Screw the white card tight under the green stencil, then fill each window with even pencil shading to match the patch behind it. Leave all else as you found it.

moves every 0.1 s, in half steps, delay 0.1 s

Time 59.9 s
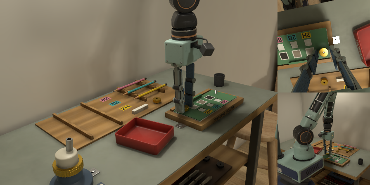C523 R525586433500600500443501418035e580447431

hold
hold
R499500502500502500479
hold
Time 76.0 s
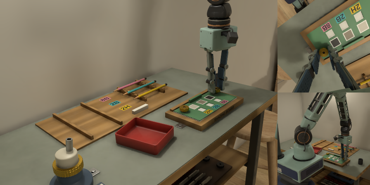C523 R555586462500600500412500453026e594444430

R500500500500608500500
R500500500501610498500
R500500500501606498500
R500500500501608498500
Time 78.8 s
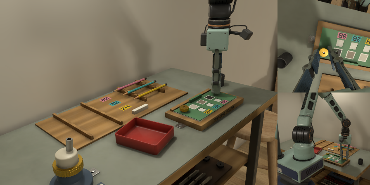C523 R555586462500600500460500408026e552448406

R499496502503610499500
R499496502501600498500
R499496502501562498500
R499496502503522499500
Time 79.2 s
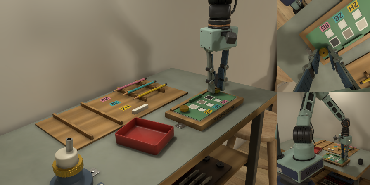C523 R555586462500600500406500465026e544453402

hold
hold
R500500500
hold
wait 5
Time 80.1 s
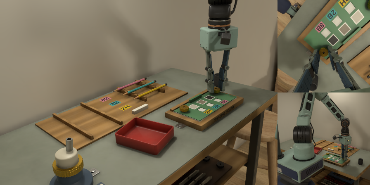C523 R555586462500600501403500475026e543454401

hold
R500500500500500500510
hold
hold
hold
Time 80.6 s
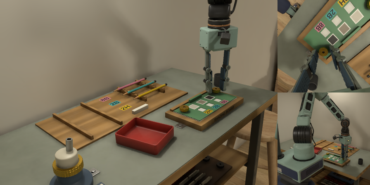C523 R554586462500600501403500475036e543454401

hold
R500500500500470500500
R500498500499428502500
R502498501497402501500
R502498501500394500500
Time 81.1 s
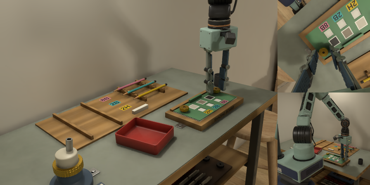C523 R554586462500600500412500452036e546452403

R499500502500394500500
R500500500500394500500
R500500500500392500500
R500498500499394502500
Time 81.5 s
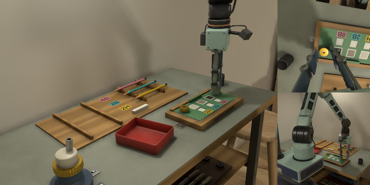C523 R555586462500600500474500404036e554447407

R500498500499394502500
R500500500500394500500
R499500497500392500500
R500500500500392500500
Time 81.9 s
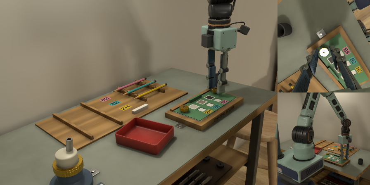C523 R555586462500600500550500413036e561444411

R500500500499392502500
R500500500499394502500
R500500500500394500500
R500500500500392500500
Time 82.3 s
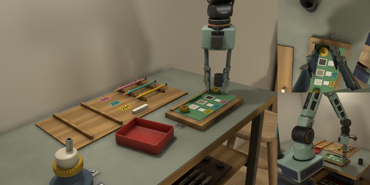C523 R554586462500600500597501476036e568443415

R500500500498394499500
R500500500500394500500
R500500500499396502500
R501500498499394502500
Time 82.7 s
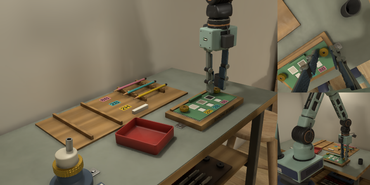C523 R554586462500600501585500553036e573442418

R500500500500394500500
R500500500500394500500
R500500500500394500500
R500500500500392500500
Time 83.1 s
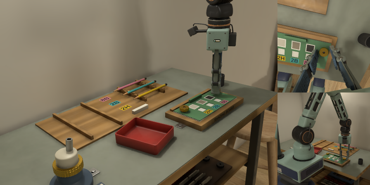C523 R554586462500600500521500598036e579442421

R500500500498394499500
R500500500497394501500
R500500500499394502500
R500500500499392502500
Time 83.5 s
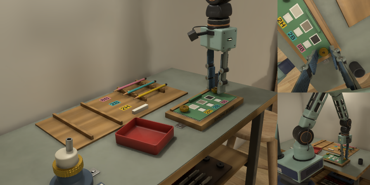C523 R554586462500600500445500583036e584442424

R501502498500394500500e519502511
R500502500500394500500
R500500500499394502500
R500500500499392502500
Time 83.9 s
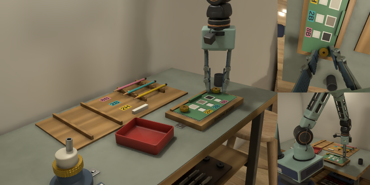C523 R554586462500600500402500518036e589443427

R500500500499392502500
R500500500500394500500
R500500500500422500500e533510519
R500500500500464500500
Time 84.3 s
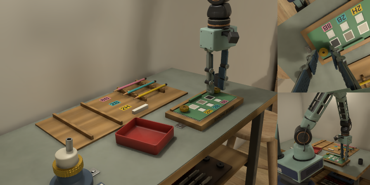C523 R555586462500600500419500442036e596444431

hold
R498500499500500500478
hold
hold
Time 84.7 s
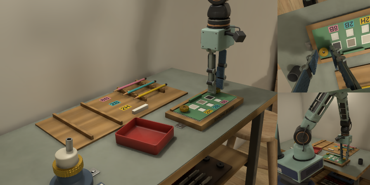C523 R554586462500600500429500429035e598445433

R500500500
hold
hold
R500500500500546500500
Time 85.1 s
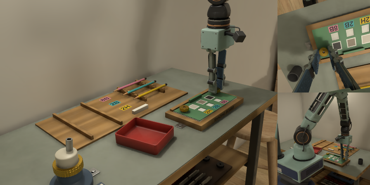C523 R554586462500600500429500429026e598445433

R500500500500590500500
R500500500500608500500
R500500500500608500500
R500500500500606500500
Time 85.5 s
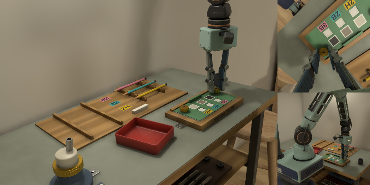C523 R555586463500600500403500475026e594444430

R500500500501606498500
R498500499501606498500
R498500499501608498500
R498500499501608498500
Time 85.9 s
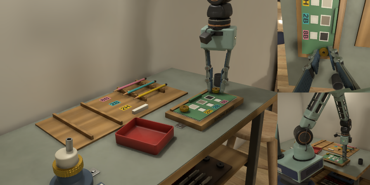C523 R555586462500600500414500552026e589443427

R500498500501606498500
R500498500500606500500
R500498500500608500500
R498498499500608500500
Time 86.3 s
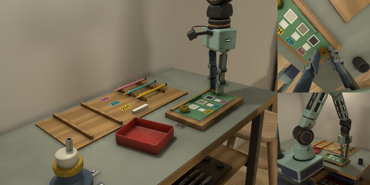C523 R555586462500600500477500597026e583442423

R498498499500606500500
R500498500500606500500
R500498500501606498500
R500498500501608498500
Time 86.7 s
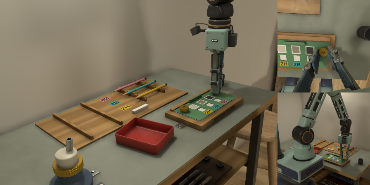C523 R555586462499600500554500584026e578442420

R499498502500606500500
R499498502500606500500
R499498502501608498500
R500498500501606498500
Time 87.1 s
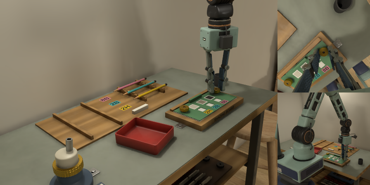C523 R555586462500600500598500519026e573442418

R500498500501606498500
R500498500501606498500
R500498500501606498500
R500498500501606498500
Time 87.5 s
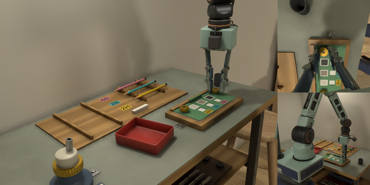C523 R555586462500600500582500442026e567443414

R500498500500608500500
R500498500500608500500
R500498500501606498500
R500498500499606497500
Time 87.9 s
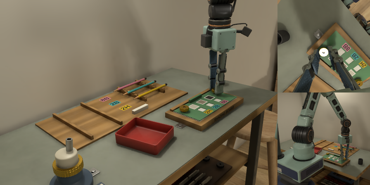C523 R555586462499600500515500401026e561445411

R500498500500606500500
R500498500500606500500
R500496500501606498500e457520475
R500496500501606498500
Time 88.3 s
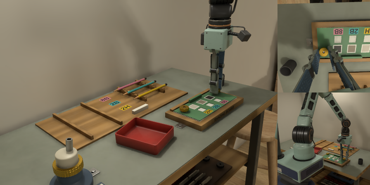C523 R555586462499600500440500420026e553448407

R500496500501598498500
R499496502500560500500
R499496502500522500500
hold
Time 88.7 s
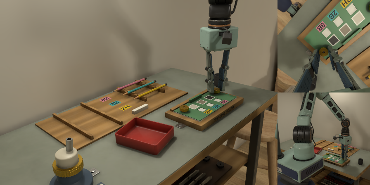C523 R555586462499600500403499474026e546452403

hold
R500496500500498500510
R500496500500498500509
hold
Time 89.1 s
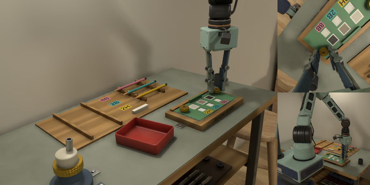C523 R555586462499600500403499476027e545452403

hold
R500502500501492498500
R500502500500456500500
R501500498500416500500
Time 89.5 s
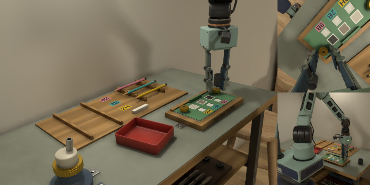C523 R554586462500600500404500473035e546452403

R502500501500398500500
R500500500500392500500
R500500500500392500500
R500500500499394502500
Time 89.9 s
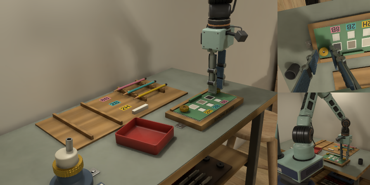C523 R554586462500600500444500417035e553448407

R500500500499394502500
R500498500500396500500
R501498498500394500500
R500500500500394500500
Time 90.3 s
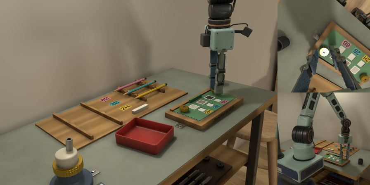C523 R554586462500600500520500402035e560445411

R500502500499394502500
R500500500499392502500
R500500500500392500500
R500500500500392500500
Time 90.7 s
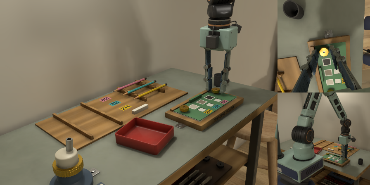C523 R554586462499600500584501446035e567443414

R500500500500396500500
R500500500500394500500
R501500498498392499500
R500500500498394499500
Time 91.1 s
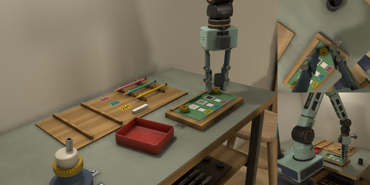C523 R554586462500600501597500523035e573442417

R500500500499394502500
R500500500499392502500
R500500500500394500500
R500500500500396500500
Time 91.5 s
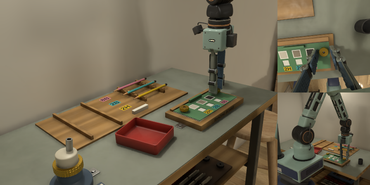C523 R555586462500600500550500586035e578442421

R500500500499394502500
R501500498497392501500
R500500500500394500500
R500500500500394500500
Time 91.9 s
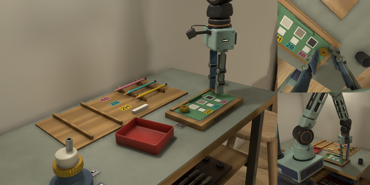C523 R555586462500600500473500596035e584442424

R500500500500396500500
R500500500499394502500
R500500500499392502500
R500500500500394500500e522506510
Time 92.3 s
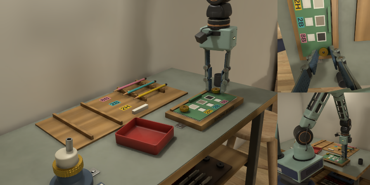C523 R554586462500600500412500548035e589443427

R500500500500394500500
R500500500499396502500
R500500500499396502500
R500500500500402500500
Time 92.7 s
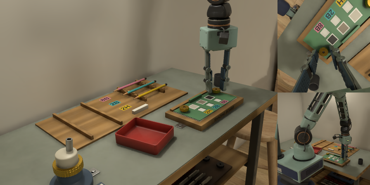C523 R554586462500600500404500471035e595444430

R498502499500438500500
R500502500500478500500
R500500500
R500498500500500500479
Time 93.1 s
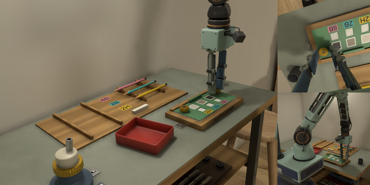C523 R554586462500600500429500430035e599446433

hold
R500500500
hold
hold
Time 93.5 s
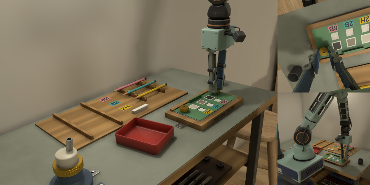C523 R554586463500600500429500430025e599446433

hold
hold
hold
R501500498500544500500
R501500498500590500500
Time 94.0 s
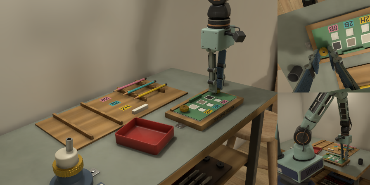C523 R554586463500600501426500432024e599445433

R501500498500608500500
R501500498500608500500
R499500497500606500500
R499500497501606498500
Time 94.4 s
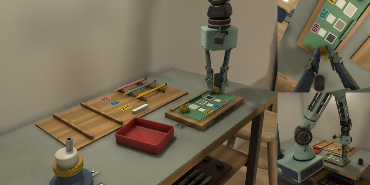C523 R555586463499600500400499505024e593444429

R498500499499606497500
R498500499498606499500
R498500499500608500500
R498500499501608498500
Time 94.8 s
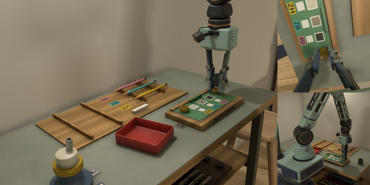C523 R555586463500600500434500575024e588443426

R498500499500606500500
R498500499500606500500
R498500499500608500500
R498500499501606498500
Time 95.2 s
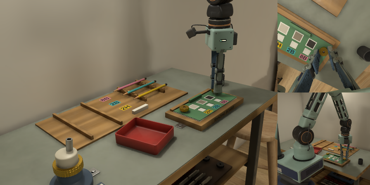C523 R555586462500600500508500600024e582442423

R497500501501606498500
R497500501500606500500
R499500502500606500500
R499500502501606498500
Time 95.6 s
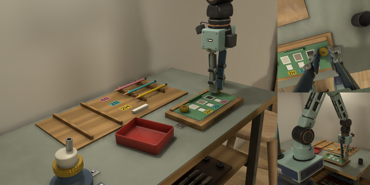C523 R555586462500600500577500564024e577442420

R499498502501608498500
R499498502501608498500
R499498502503606499500
R499498502501606498500
